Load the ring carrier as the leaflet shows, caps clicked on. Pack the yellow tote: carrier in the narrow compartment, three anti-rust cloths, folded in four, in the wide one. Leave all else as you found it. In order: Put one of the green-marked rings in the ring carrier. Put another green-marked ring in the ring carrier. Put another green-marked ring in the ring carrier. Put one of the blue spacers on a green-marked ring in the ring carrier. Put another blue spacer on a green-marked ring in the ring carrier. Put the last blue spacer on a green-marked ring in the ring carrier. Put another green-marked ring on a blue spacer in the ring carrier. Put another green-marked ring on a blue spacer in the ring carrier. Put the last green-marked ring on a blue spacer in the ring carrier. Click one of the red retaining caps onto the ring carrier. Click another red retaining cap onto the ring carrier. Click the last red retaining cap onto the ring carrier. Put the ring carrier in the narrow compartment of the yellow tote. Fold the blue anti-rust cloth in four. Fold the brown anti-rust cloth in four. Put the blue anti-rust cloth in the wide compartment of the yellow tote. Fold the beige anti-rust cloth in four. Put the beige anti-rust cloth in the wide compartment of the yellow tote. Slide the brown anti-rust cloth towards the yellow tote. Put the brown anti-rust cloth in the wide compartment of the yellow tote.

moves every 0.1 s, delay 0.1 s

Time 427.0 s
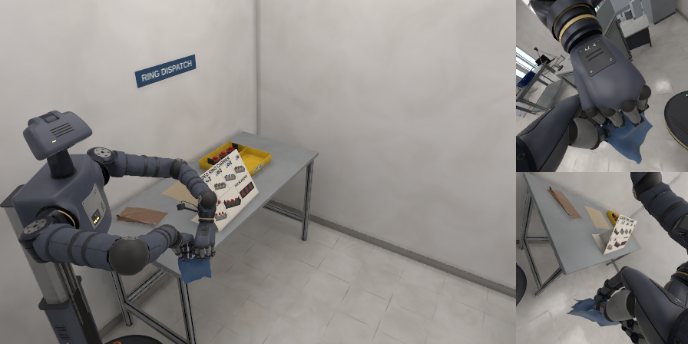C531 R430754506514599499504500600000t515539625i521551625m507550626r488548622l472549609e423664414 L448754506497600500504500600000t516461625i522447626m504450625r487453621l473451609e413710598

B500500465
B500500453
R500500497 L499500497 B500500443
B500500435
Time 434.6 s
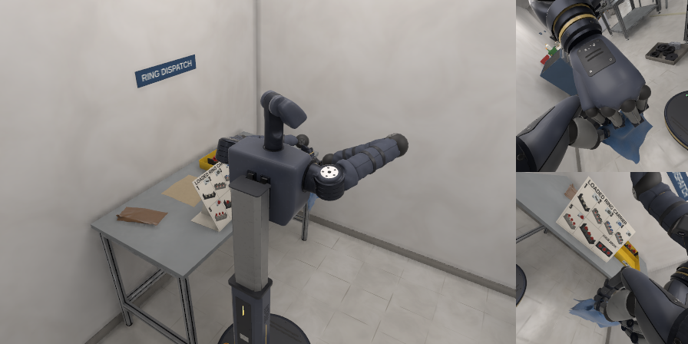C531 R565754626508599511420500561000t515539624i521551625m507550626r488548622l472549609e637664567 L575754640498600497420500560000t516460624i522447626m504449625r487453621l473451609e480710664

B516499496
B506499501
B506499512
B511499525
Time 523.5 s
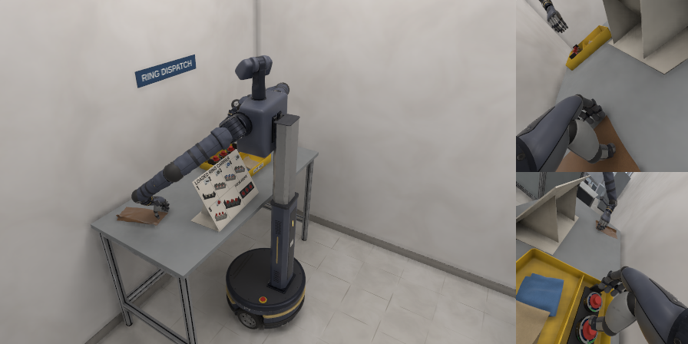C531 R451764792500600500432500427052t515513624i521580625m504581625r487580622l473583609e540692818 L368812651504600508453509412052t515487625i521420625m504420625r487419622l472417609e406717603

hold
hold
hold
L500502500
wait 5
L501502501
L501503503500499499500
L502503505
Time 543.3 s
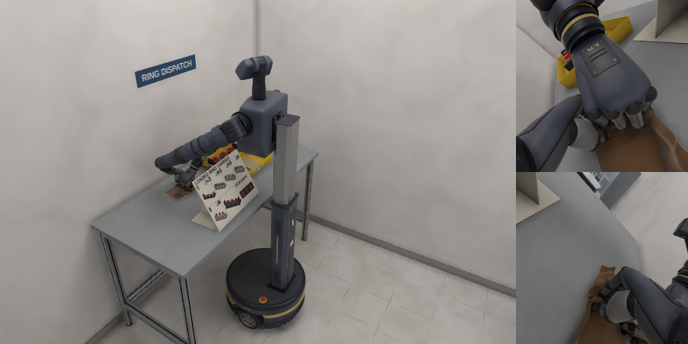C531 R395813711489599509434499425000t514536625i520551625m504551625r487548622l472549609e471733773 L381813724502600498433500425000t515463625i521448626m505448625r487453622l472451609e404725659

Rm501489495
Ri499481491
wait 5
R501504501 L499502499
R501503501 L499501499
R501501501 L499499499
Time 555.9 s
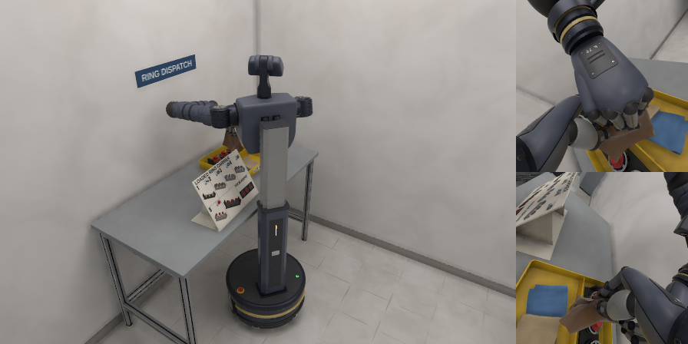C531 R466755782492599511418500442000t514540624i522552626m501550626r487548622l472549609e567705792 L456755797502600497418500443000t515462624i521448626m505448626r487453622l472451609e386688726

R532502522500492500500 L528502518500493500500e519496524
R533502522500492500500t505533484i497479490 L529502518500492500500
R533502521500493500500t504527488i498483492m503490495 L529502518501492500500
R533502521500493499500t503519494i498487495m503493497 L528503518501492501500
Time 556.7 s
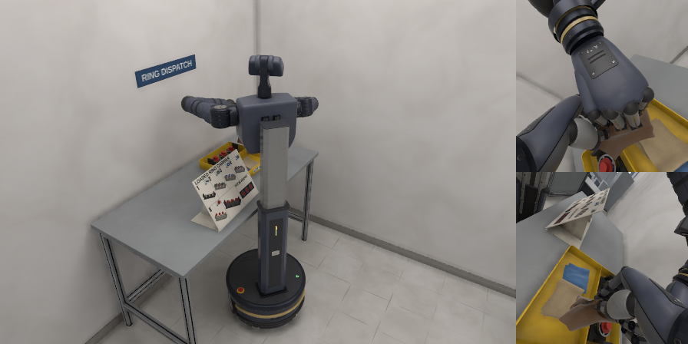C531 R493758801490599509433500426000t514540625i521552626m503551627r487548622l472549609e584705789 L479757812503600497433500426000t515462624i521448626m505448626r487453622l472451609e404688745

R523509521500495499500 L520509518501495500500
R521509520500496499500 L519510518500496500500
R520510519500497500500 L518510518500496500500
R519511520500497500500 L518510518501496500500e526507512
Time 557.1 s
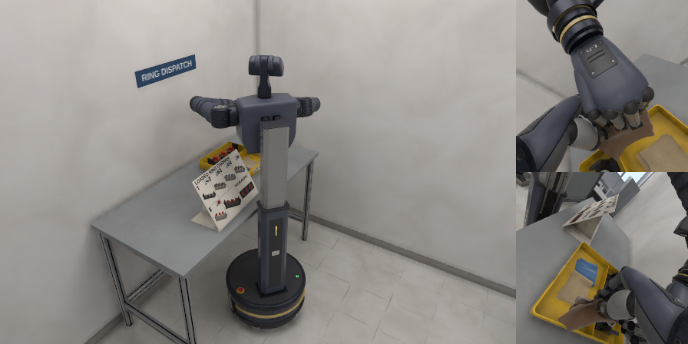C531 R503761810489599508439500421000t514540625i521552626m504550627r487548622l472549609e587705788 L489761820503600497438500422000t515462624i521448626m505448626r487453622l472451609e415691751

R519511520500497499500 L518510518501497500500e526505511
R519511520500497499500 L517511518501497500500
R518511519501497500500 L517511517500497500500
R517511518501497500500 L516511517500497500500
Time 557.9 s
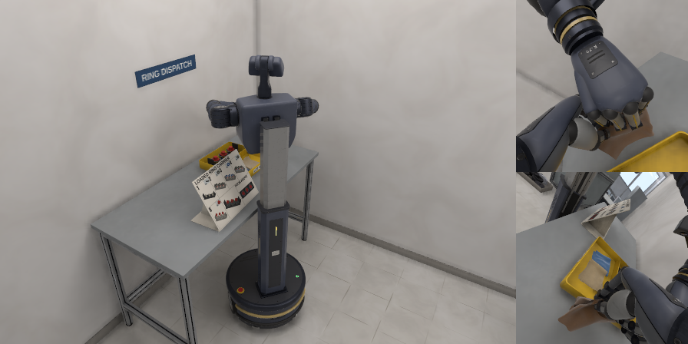C531 R517772825489599507446500416000t514539625i521552626m504550627r487548622l472549609e584708788 L502771835503600498445500416000t515462624i521448626m505448626r487453622l472451609e437699758

R504518504502500499500 L502519503e509523494
R502518503 L501518503e510521494
R501517502501500499500 L501517503502500500500e509517495
R502513502501500499500 L501514502e507513496
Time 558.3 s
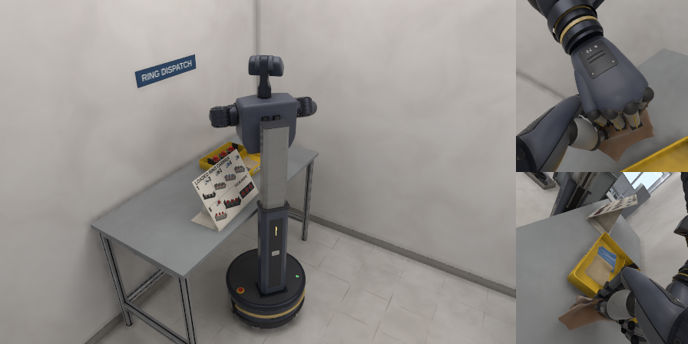C531 R519780827490599509446502416000t514539625i521552626m504550627r487548622l472549609e581711788 L504779837504600499446502416000t515462624i521448626m505448626r487453622l472451609e442710756

R501509502 L501509501
R501505501 L500505501
R500502500 L500502500
L500501500500500499500
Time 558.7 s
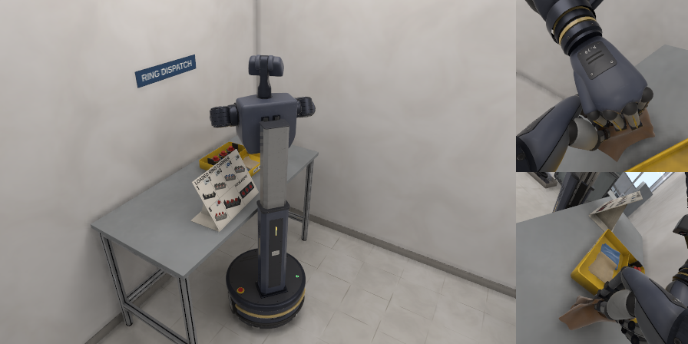C531 R519784828491599510447503416000t514539625i521552626m504550627r487548622l472549609e579713788 L505784838504600501446503416000t515462624i521448626m505448626r487453622l472451609e445713755

hold
hold
hold
hold
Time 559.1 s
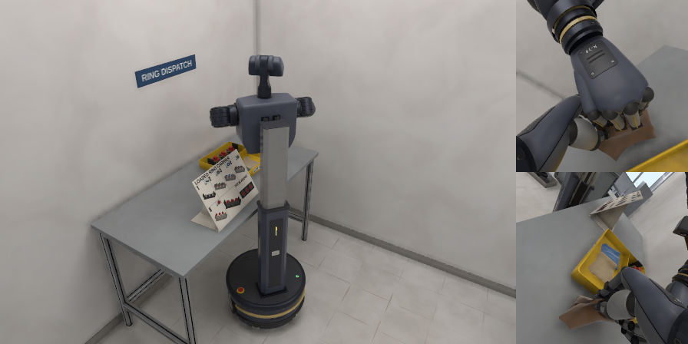C531 R519784828491599510446503416000t514539625i521552626m504550627r487548622l472549609e579713788 L505784838505600501446503416000t515462624i521448626m505448626r487453622l472451609e445714755

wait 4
R499500498501500500500 L498500498
R498501496 L497501496501500500500
R496503493501500499500 L495502493
R494503490502500499500 L494503490502500499500
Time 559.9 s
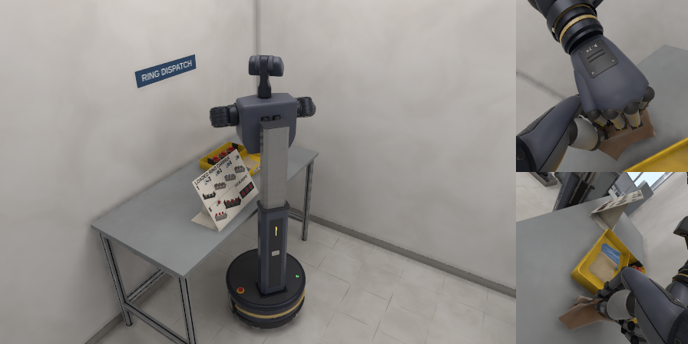C531 R519784828491599511446504416000t514539625i521552626m504550627r487548622l472549609e580713788 L504784837505600501446504416000t515462624i521448626m505448626r487453622l472451609e444714755

R492504487503500498500e506499499 L491504487503500498500
R491505485503500498500t503521491i498486494m501491495e506499499 L490505484503500498500
R490505483503500498500t503519493i499487495e505500499 L489505483503500498500
R489506482503500498500t504523491i499485494 L489506483502500498500
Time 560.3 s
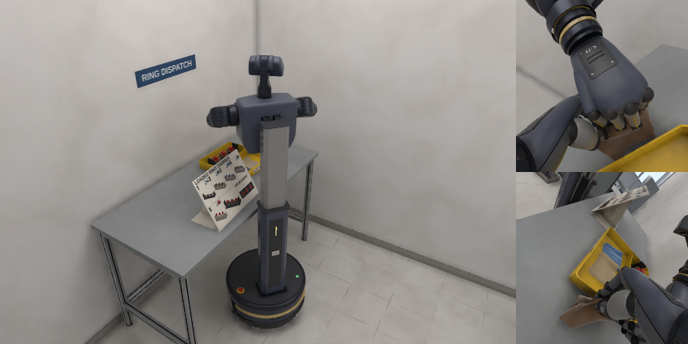C531 R516786823493599514447508416000t513540625i521552626m503550627r487548622l472549609e582713787 L501786832507600505446508416000t515462624i521448626m505448626r487453622l472451609e434715752

R489506483503500499500t504521492 L489506483502500498500
R490506483502500499500t503524490i497484493m502490495 L489506483503500498500
R490506483502500498500t504528487i497483492m502489494 L488506483503500498500
R489506483502500498500t503525490i497484494m501490495 L488507483502500498500
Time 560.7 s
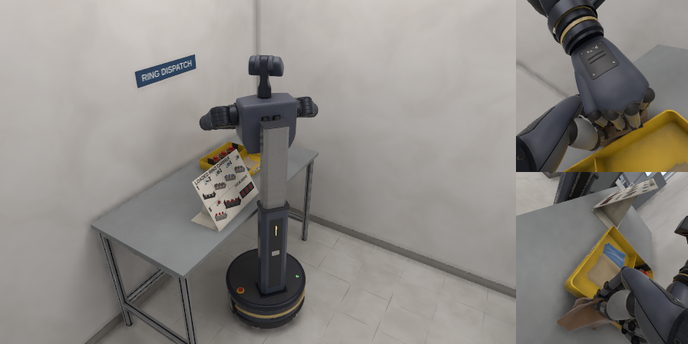C531 R511789816495598518447513416000t514539625i522551626m504550627r487548622l472549609e584714786 L496788825510599509447513417000t515462624i521448626m505448626r487453622l472451609e425719747

R489506483502500499500t504528488i498482492m500489494 L489506483502500499500
R490506484502500499500t504531486i499479491m500488494 L489506484502500499500
R492505486502500499500t505534483i499477490m500487493 L491505486
R494504489t504537481i497476489m498486492 L493504489501500499500
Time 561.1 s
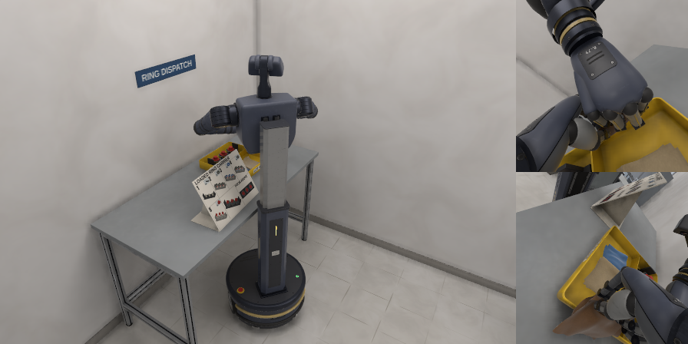C531 R507791809498598521448517417000t515540625i522552626m507551627r487548622l472549609e583715786 L492791818512598513447517417000t515462624i521448626m505448626r487453622l472451609e417724740

R496503492501500499500t504537480i496477489 L495503493
R497501495 L496502496
R499500498
L499500499
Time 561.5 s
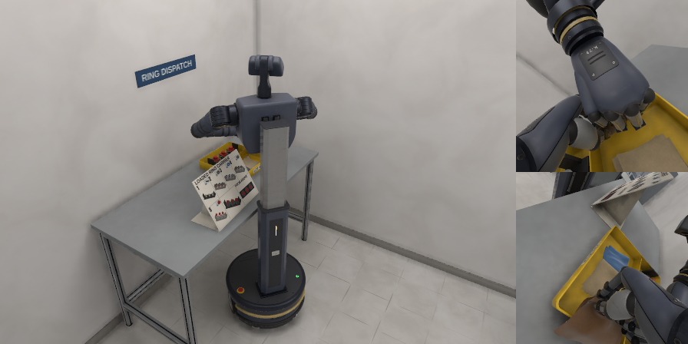C531 R505793805499597523448519417000t515539625i522551626m505550627r487548622l472549609e582716785 L490792814513598514447519417000t515462624i521448626m505448626r487453622l472451609e414725736

L500500500501500500500
hold
L499500500500500500500
hold
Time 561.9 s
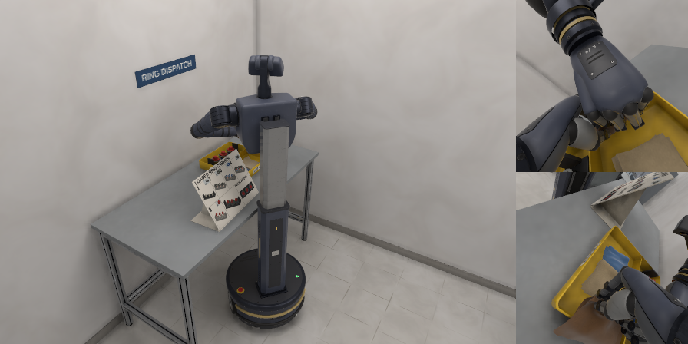C531 R505793805499597523448519417000t515540625i522551626m505550627r487548622l472549609e582716785 L490793814513598515447519417000t515462624i521448626m505448626r487453622l472451609e414726736

L499500500
hold
R500501499 L499501498
R499501497 L498502497
R497503494501501500500 L496503495
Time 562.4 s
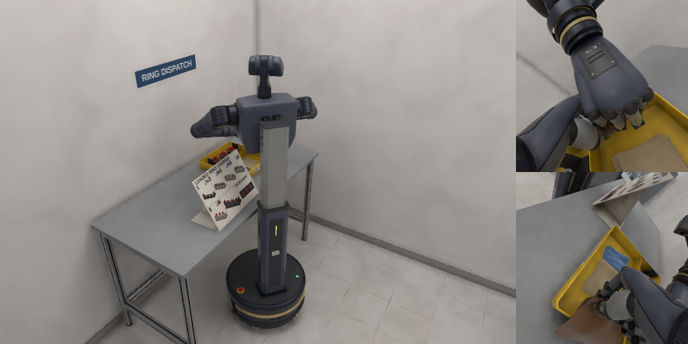C531 R505793805499597523448519417000t515540625i522551626m505550627r487548622l472549609e582716785 L490793814513598514447519417000t515462624i521448626m505448626r487453622l472451609e414726736

R495504492 L495503493501500499500
R494505490501500499500 L493504490
R493506489501500499500 L492506489501500499500e491503490
R492506487501500499500 L491507488502500499500
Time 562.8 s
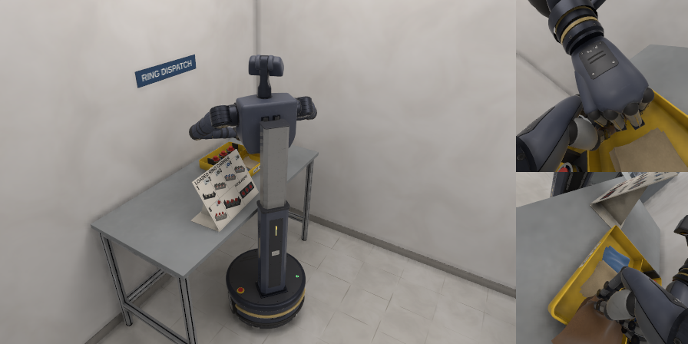C531 R503794802499597524448520417000t515540625i522551626m505550627r487548622l472549609e582717785 L488794811514598515447520417000t515462624i521448626m505448626r487453622l472451609e411727733

R492507487502500499500 L491507487
R492507486e494501501 L491507486501500499500
R492507486501500499500 L492507487501500499500
R492506488 L491507487
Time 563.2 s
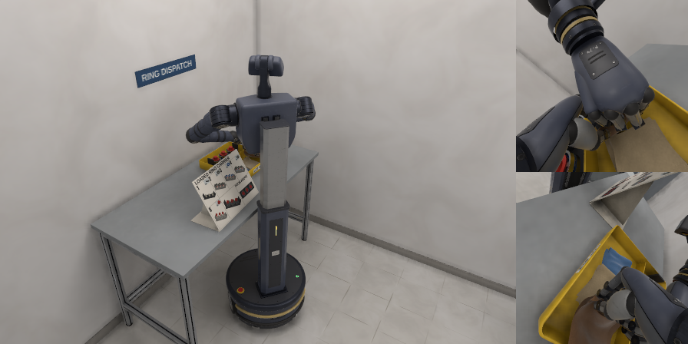C531 R499797796500596526448523418000t515540625i522551626m505550627r487548622l472549609e579719785 L484797806515597517448523418000t515462624i521448626m505448626r487453622l472451609e408730727

R492507487501501500500 L492507488501500500500
R492507488 L492507488
R493507488 L492506488
R493506488 L492506488
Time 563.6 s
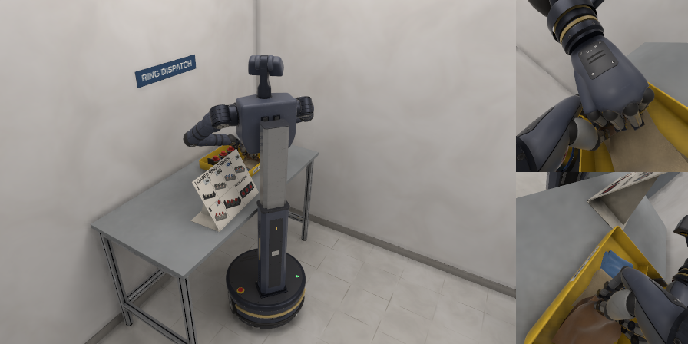C531 R496800791501596528448524418000t515540625i522551626m505550627r487548622l472549609e577720785 L481800801516597518448524418000t515462624i521448626m505448626r487453622l472451609e405732721

R493506488 L493507489
R494506489500500499500 L493507490
R494506490 L494505490
R495505491500500500500 L494505491
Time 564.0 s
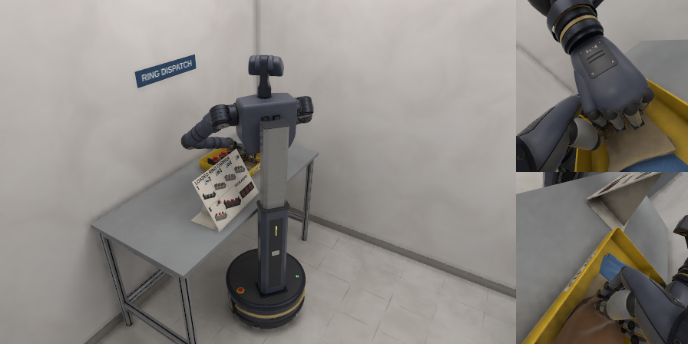C531 R493803786502596528448524418000t515540625i522551626m505550627r487548622l472549609e574723784 L478803796515597518448524418000t515462624i521448626m505448626r487453622l472451609e403734716

R496504492 L494505492
R497504494 L496503494
R497503496 L497502496
R498502497 L498502497
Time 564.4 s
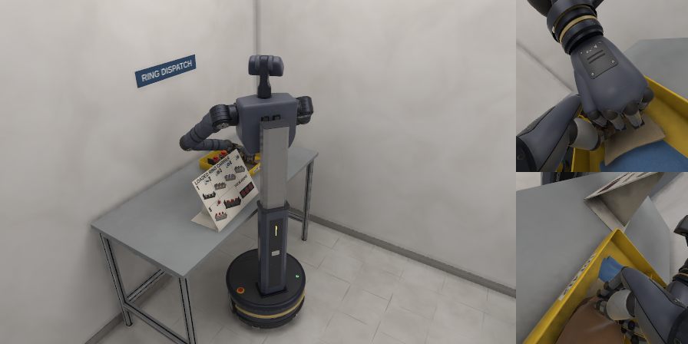C531 R491805783502596528448524418000t515540625i522551626m505550627r487548622l472549609e572724783 L476805792516597518448524418000t515462624i521448626m505448626r487453622l472451609e401734713

R499501498 L498501498
hold
hold
L500500500
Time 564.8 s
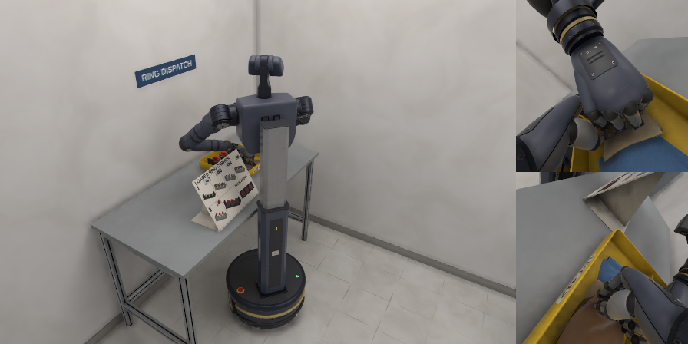C531 R490806782502596528448524418000t515540625i522551626m505550627r487548622l472549609e572725783 L475805791515597518448524418000t515462624i521448626m505448626r487453622l472451609e401735712

hold
Rt504536481i496478489 Lt504465482
Rt503525488i498486494m499494495r500504500l499506501 Lt503476488i499512494m499504496r500494501l499494501
Rt501503496i499504499m498510499r500515501l498513501 Lt501497497i500496499m499492499r500489501l498487501
Rt500486500i498511499m499515499r500518501l499520501 Lt500512500i500486499m499484500r499480500l499482500
Rt500482500i497515499m500514499r501512499l501516499 Lt500517501i501484499m500484500r500485500l501482499
Rt500482501i498517499m500511499r500509499 Lt499516502i500486500m500490500r501491499l502490499
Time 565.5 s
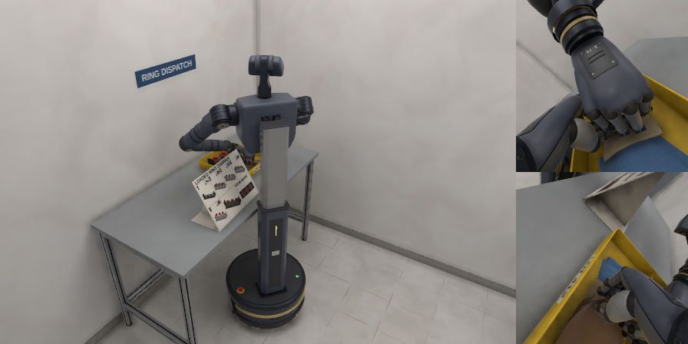C531 R490806782502596528448524418003t515539623i522556625m504559626r487561623l471561611e572725783 L475805792515597518448524418006t516462623i521443625m504440625r487442622l471439610e401735712

Rt500493500i499509500r500505499l501504499 Lt500507501i500494501m500497500r501495499l501495500
Ri500503501 Lt500501500i500499500
Li500501500
Rt500501500
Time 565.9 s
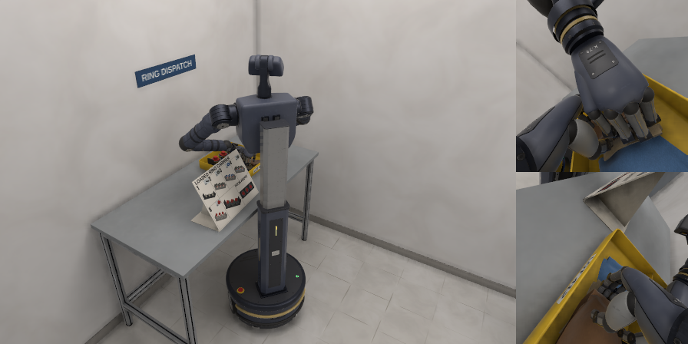C531 R490806782502596528448524418032t515523624i520571625m504570625r487569622l472571609e572725783 L475805792515597518448524418032t515477625i521430625m504430625r488431621l472428609e401735712

hold
hold
Rm500499500
hold
L501500500
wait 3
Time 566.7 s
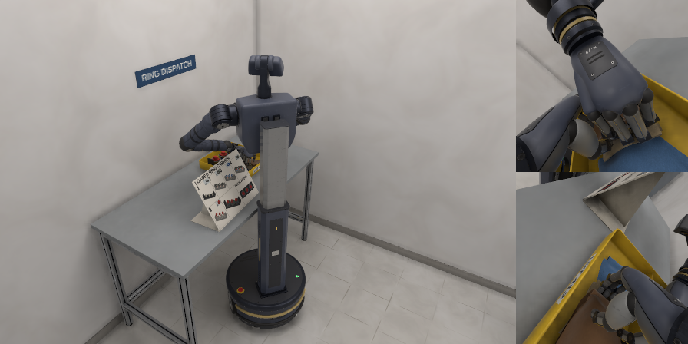C531 R490806782502596528448524418030t515524624i521570626m504569625r487570622l472571609e572725783 L475805792515597518448524418031t515476624i521430625m504430625r488430621l472428610e401735712

hold
R500500499
R499499498 L499499499
R498497497 L498497497
R498496496 L497496496
R497493495 L497493495
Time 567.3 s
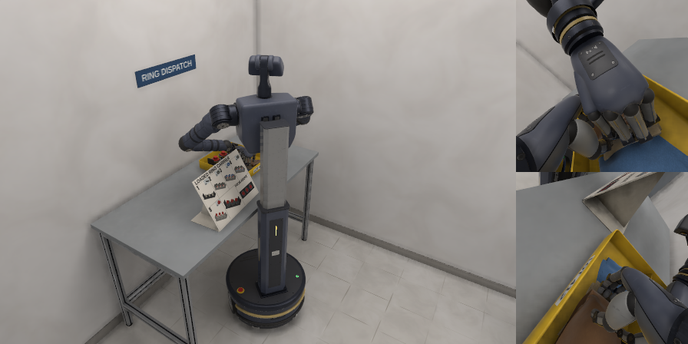C531 R489805781502596528448524418030t515524624i521570626m504569625r487570622l472571609e572725783 L475805791515597518448524418031t515476624i521430625m504430625r488430621l472428610e400734711

R497490494 L497490494
R496487494 L496487494
R497484495 L496484495
R497481496 L497482496
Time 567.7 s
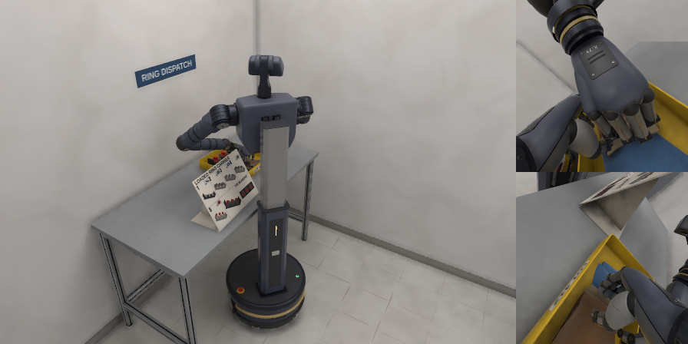C531 R488800779502596528448524418030t515524624i521570626m504569625r487570622l472571609e572723784 L473800788515597518448524418031t515476624i521430625m504430625r488430621l472428610e397733709

R498480496 L498481496
R498483497 L498483497
R498486498 L498485497
R499490498 L500490498
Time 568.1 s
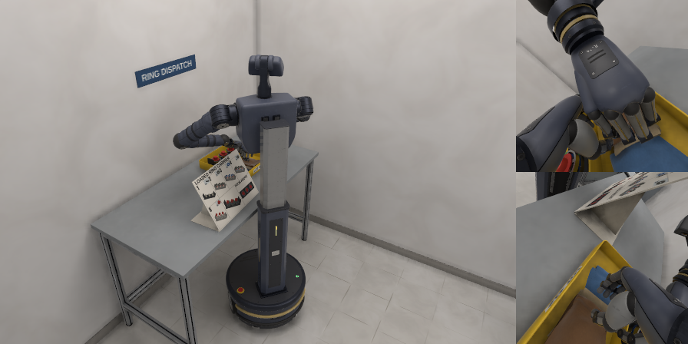C531 R487792777501596528448524418030t515524624i521570626m504569625r487570622l472571609e572721785 L472792787515597518448524418031t515476624i521430625m504430625r488430621l472428610e394729708

R500494499e500494503 L500494499
R500497499 L500497500
R500499500
hold
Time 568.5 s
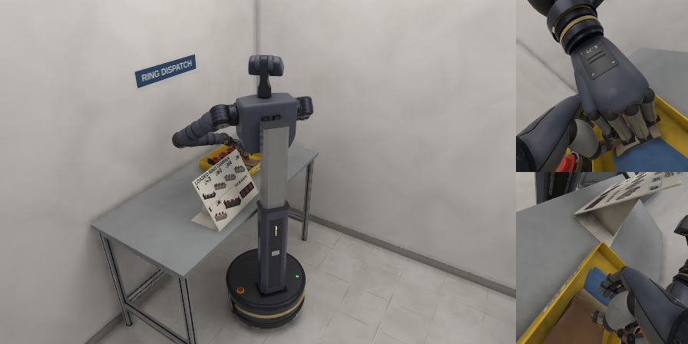C531 R487790777502596528448524418030t515524624i521570626m504569625r487570622l472571609e572719786 L472790787515597518448524418031t515476624i521430625m504430625r488430621l472428610e392727708

hold
R501498502499500500500t500496500i500504499m500505500r500505500l500505500 L499498499t500505500i500495500m500495500r500495500l500495500
R503496504498501500500t500495500l500506500 L498496499
R506493507497502500500 L496493498499500501500e494490504
R508490509496502500500i500502500 L496489497498501502500e493487505
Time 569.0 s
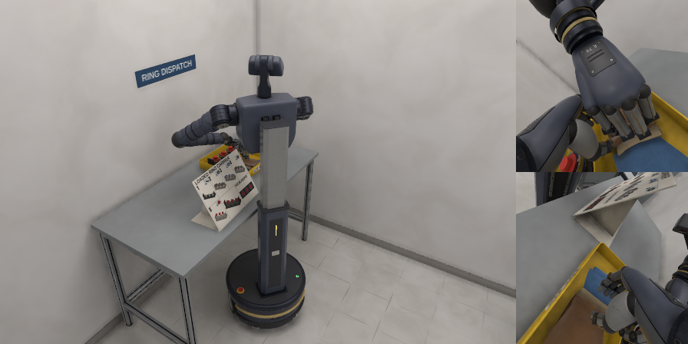C531 R488789778502597526447523418038t515520624i521573625m504573625r487574622l472576609e573718787 L471789786515597518448524418039t515480624i521426625m504426625r488426621l472424610e392727708

R511487513495502499500m500501500 L494486497498500503500e492486503
R513485516494503499500 L492484496497500503500e491485502
R513484517493504499500 L491482495497500503500e491484502
R513483518493504499500t500495500i500505500m500505500r500505500l500505500 L491481495497500503500t500504500i500496500m500496500r500496500l500496500
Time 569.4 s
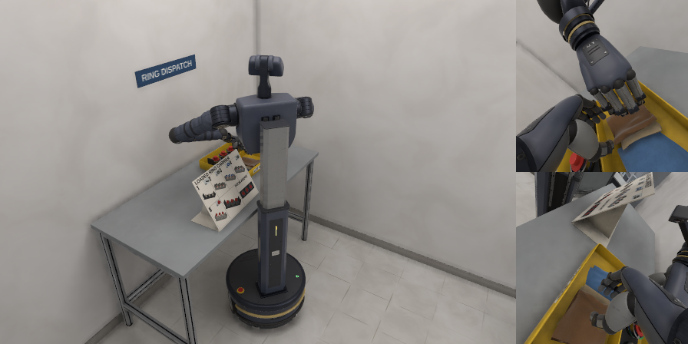C531 R493783784504598518444517419040t515519624i521574625m504574625r487575622l472577609e577715787 L468783785511598515447518417040t515481624i521426625m504425625r488425621l472423610e389721709

R511482519493504500500t500487500i500513500m500513500r500513500l500513500 L491480494497500503500t500513500i500488500m500488500r500487500l500487500
R510481521494504500500t500481500i500519500m500519500r500518500l501515498 L490479493497500503500t500519500i500481500m500481500r500482501l500482497
R507479523495504500500r500515500 L488477493497499502500r500485500
R503478526497505501500t500492500l500505498 L486475492497499502500
